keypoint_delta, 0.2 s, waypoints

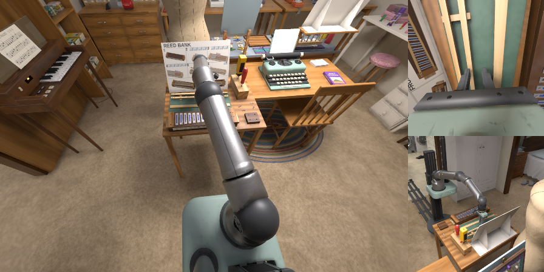R -15 635 765, 1 100 9, 5 9 -100, 26. Camera 1451, 0 82 57, 100 0 0

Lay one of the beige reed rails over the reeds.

R488502515497499503496501504
